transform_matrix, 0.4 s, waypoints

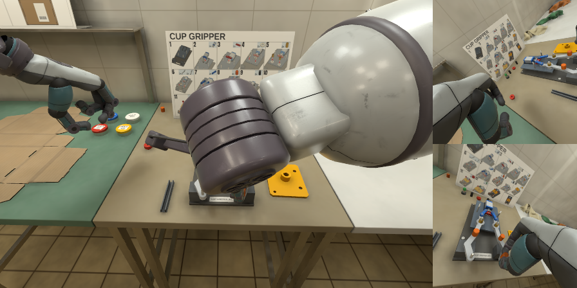R 541 -44 71, 6 -2 -100, 90 -44 6, 0, tips 20 43 153, 24 72 154, 9 56 79. L 661 297 146, 0 0 -100, -86 50 0, 8, tips 24 -38 134, 26 -78 135, 8 -54 93. Base. Camera 263 2 392, 80 2 -60, 2 -100 0
right matrix: 0.442 0.895 0.057 0.541 0.897 -0.441 -0.015 -0.044 0.012 0.058 -0.998 0.071; gripper: 0.000; thumb: 0.020 0.043 0.153; index: 0.024 0.072 0.154; middle: 0.009 0.056 0.079
left matrix: -0.503 -0.864 0.000 0.661 -0.864 0.503 -0.001 0.297 0.000 -0.001 -1.000 0.146; gripper: 0.008; thumb: 0.024 -0.038 0.134; index: 0.026 -0.078 0.135; middle: 0.008 -0.054 0.093
base: 0.000 0.000 0.000

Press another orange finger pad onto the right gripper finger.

right matrix: 0.440 0.897 0.043 0.538 0.898 -0.440 -0.015 -0.044 0.005 0.046 -0.999 0.073; thumb: 0.025 0.068 0.144; index: 0.028 0.051 0.146
left matrix: -0.503 -0.864 -0.001 0.663 -0.864 0.503 -0.001 0.297 0.001 0.001 -1.000 0.144; gripper: 0.009; thumb: 0.024 -0.037 0.134; middle: 0.008 -0.055 0.093
